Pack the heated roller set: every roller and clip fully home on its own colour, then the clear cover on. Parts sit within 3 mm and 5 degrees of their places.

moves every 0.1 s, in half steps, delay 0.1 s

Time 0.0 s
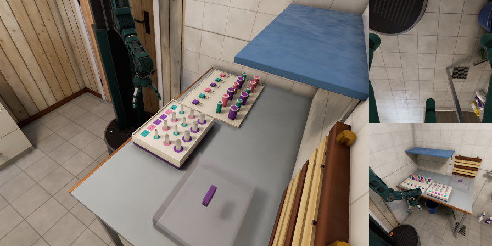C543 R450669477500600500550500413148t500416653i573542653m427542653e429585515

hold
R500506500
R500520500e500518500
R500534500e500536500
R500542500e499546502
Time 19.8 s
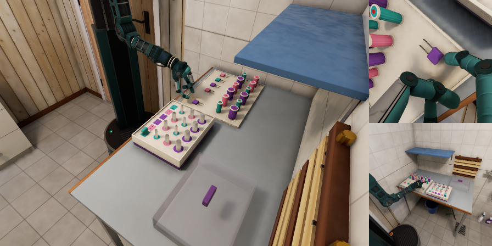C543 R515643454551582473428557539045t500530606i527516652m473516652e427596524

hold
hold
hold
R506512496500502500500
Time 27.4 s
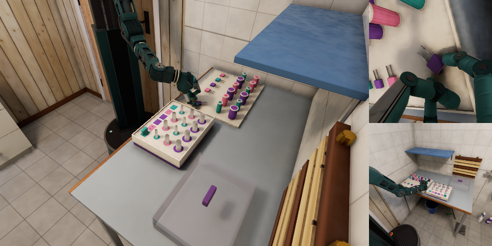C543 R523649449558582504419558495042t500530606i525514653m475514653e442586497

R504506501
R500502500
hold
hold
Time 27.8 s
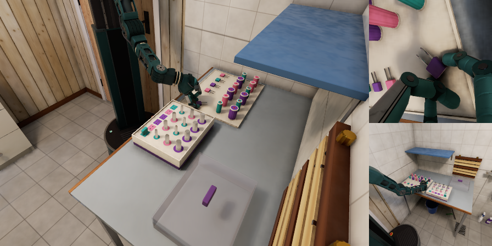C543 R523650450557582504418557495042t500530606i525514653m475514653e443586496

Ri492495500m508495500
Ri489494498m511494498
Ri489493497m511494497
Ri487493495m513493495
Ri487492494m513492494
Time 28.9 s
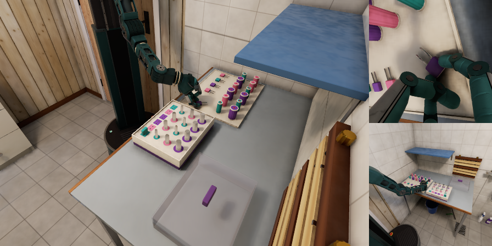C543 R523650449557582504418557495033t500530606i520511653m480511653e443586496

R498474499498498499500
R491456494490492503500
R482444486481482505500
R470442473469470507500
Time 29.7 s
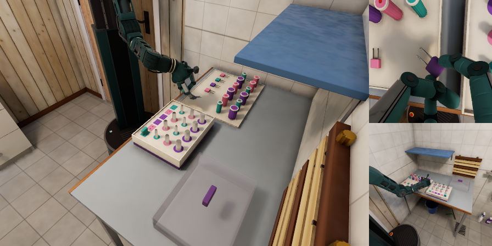C543 R512634440550586491426537444033t500529606i520511653m480511653e439585493

R458482464450450513500
R457486466449450514500
R459488467449448514500
R461488468451448515500
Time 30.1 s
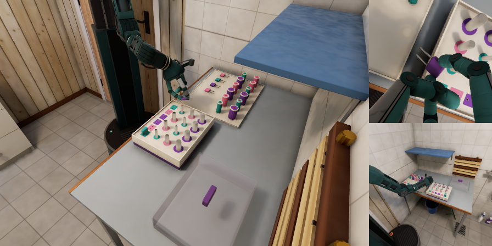C543 R503631432548585477451504413034t500530606i520511653m480511653e439584490

R461488468452450513500
R461488468450450513500
R460490469447450514500
R459490467447450514500
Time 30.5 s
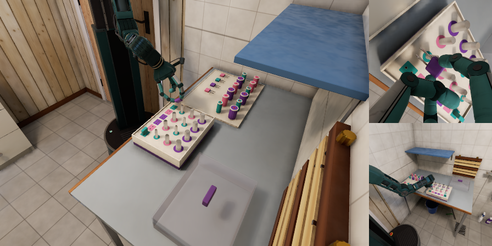C543 R495628426550580466482471406033t500530606i520511653m480511653e438583489

R457490466449448514500
R456488464450448513500
R453488460450450513500
R450492459452452513500
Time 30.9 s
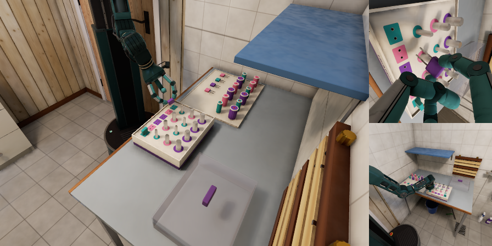C543 R486626418557570458519439423034t500530606i520511653m480511653e435585490

R450496459454454512500
R451506460460460510500
R457516462467468508500
R470530473476478506500
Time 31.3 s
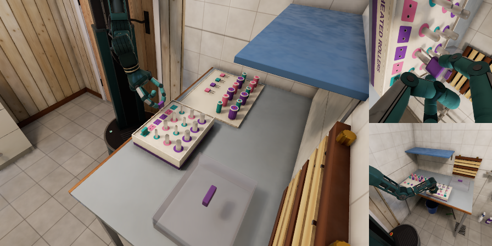C543 R476626409565562456544422455034t500530606i520511653m480511653e430585490

R481538484483486504500
R491534494
R498522499497498501500
R500510500
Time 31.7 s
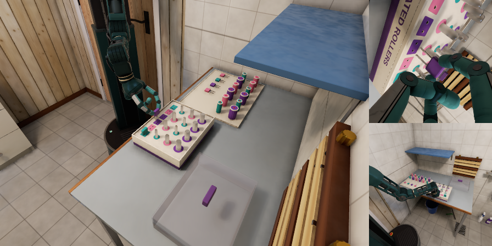C543 R472633406568559457550419468033t500530606i520511653m480511653e428586490

R500504500
hold
hold
R502500501
R502502501498500499500
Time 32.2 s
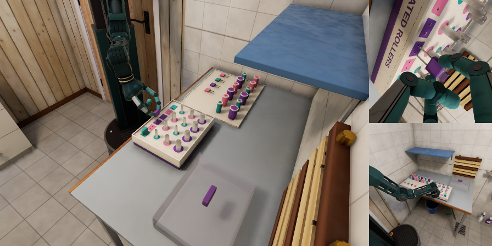C543 R472634406568559457550419468034t500530606i520511653m480511653e428586490

R502506501
R500506500
R500506500
R500508500
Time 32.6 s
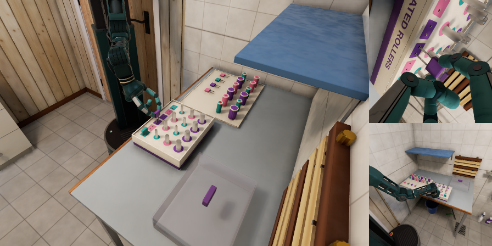C543 R473635406568559456549419468034t500530606i520511653m480511653e428586490

R500508500
R500508500
hold
R500502500
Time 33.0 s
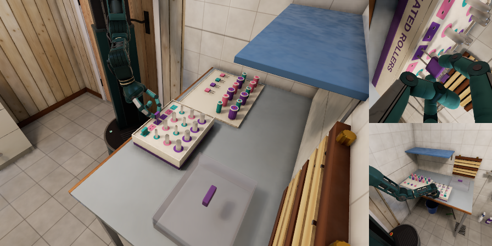C543 R473636406568559456549419468034t500530606i520511653m480511653e428586490

hold
hold
R501506498501500498500
R501514498
R501522498501500498500
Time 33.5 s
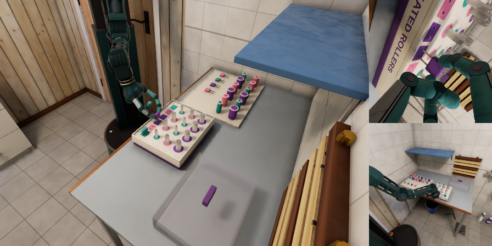C543 R473637406568558456549419468034t500530606i520511653m480511653e428586490

R500522500
R500520500
R502516501
hold
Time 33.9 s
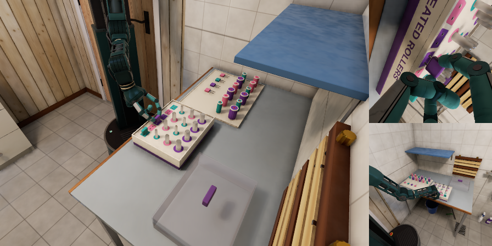C543 R473641406569558457548419468033t500529606i520511653m480511653e428585489

R500502500
hold
R500500500
Ri506504500m494504500
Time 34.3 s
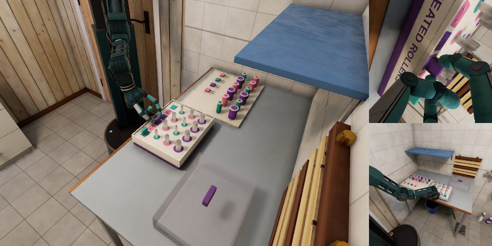C543 R473642406569558457548419468034t500530606i520511653m480511653e428585489

Ri508504499m492504499
Ri507504498m493504498
Ri507504500m493504500
Ri502501501m498501501
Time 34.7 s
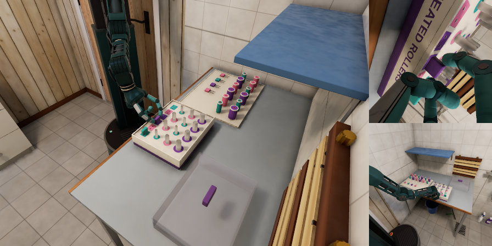C543 R473642406569558457548419468044t500530606i526515651m474515651e428585489

Rm500500501
hold
hold
hold
hold
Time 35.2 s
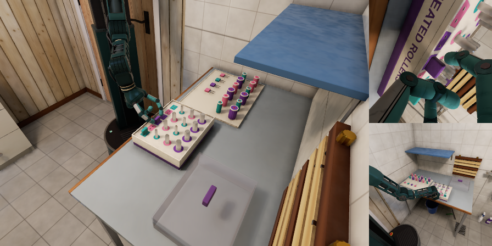C543 R473642406569558457548419468045t500530606i528516653m473516652e428585489

hold
R500488500
R500474500
R502458505497496501500
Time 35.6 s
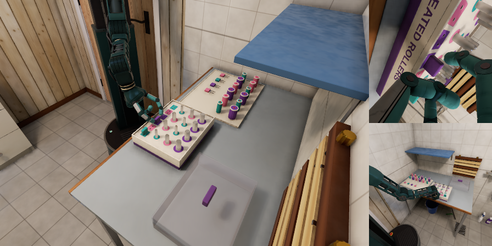C543 R473640406569558457549419468045t500530606i527516653m473516652e428586490

R509450514494490504500
R524456533488482508500
R536468551481472510500
R545482565475460514500
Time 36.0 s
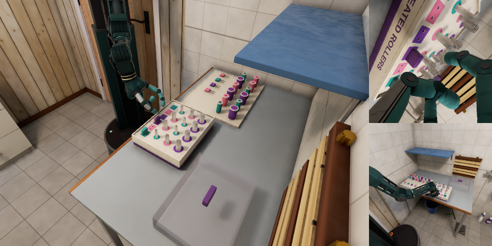C543 R476632411570558460554419478045t500529606i527516653m473516652e429587493

R548494570469452518500
R547500566466448521500
R544504562464446520500
R542504557464444520500
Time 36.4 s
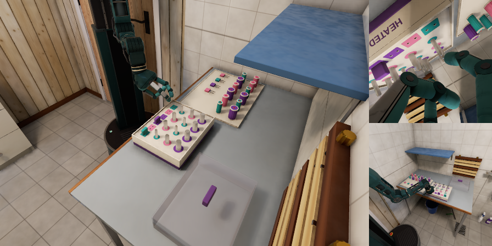C543 R486630425574561472566427517045t500530606i527516653m473516652e430592503

R539506554463444522500
R538504551463444522500
R536504551463444522500
R535504548464446520500
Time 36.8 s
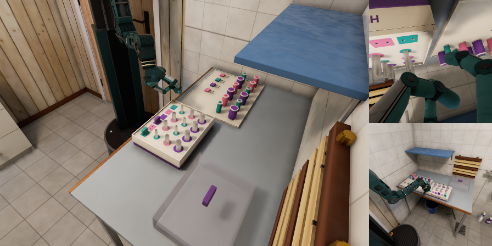C543 R495632438572568487558452566045t500530606i527516653m473516652e430594513

R535502548462446520500
R533502547462446521500
R533502547461446523500
R535504548460446521500
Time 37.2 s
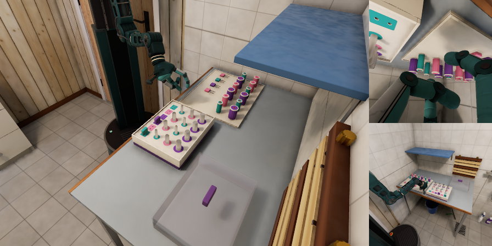C543 R502632448563577494531482593045t500530606i527516653m473516652e430595519

R535504548460446519500
R535504548460448521500
R537502549458448520500
R535504552457448517500
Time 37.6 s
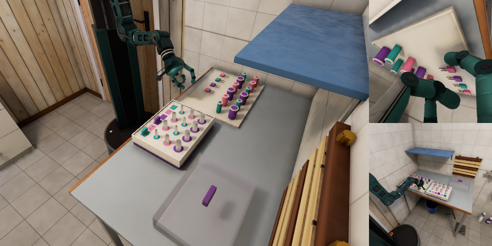C543 R510633458553584492493513599045t500530606i527516653m473516652e429596523

R536504555456450515500
R539506558456450515500
R541506559456450515500
R543510560456454513500
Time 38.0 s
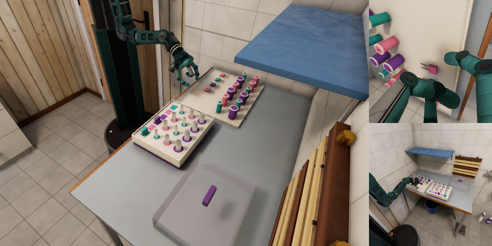C543 R517634469548586484460538584045t500530606i527516653m473516652e426597527

R545514561457458511500
R549520556465464508500
R549524545472470506500
R543530528480478503500
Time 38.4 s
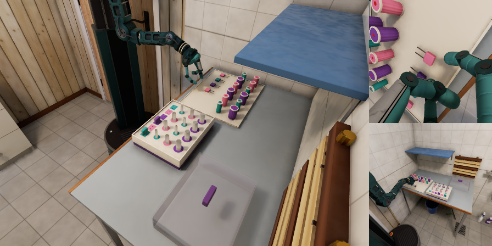C543 R528638481547583472435555552045t500530606i527516653m473516652e427597529

R534534511487486501500
R522528500494492500500
R512518496
R503508497500500500500
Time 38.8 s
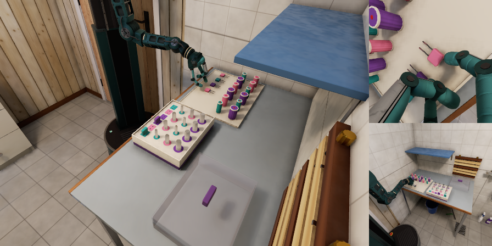C543 R533644482549582469431558543045t500529606i527516653m473516652e430596528

hold
R500500500
hold
hold
R506510496
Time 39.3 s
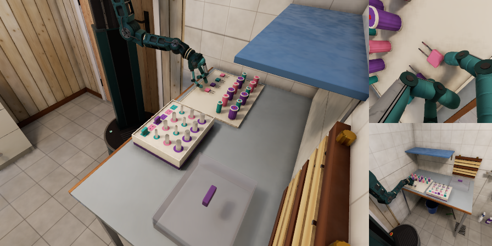C543 R533644482549582469431557544045t500530606i527516653m473516652e431596528

R512522492500502500500
R514526491
R514524492
R511516494
